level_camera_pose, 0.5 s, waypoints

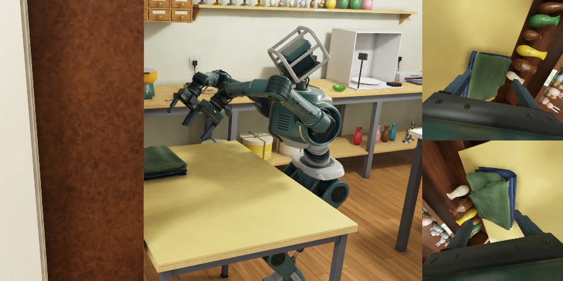R -124 563 2000, -46 73 -51, 66 66 36, 89. L -35 564 1813, -58 75 -33, -65 -67 -36, 89. Base. Camera 1554, 2 32 95, 100 -5 0
R469641750454573449566566536089 L491641703442575467435433464089 B500500500

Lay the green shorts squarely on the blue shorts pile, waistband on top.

R466628749461580454571558540102 L489628701450581471429442460102
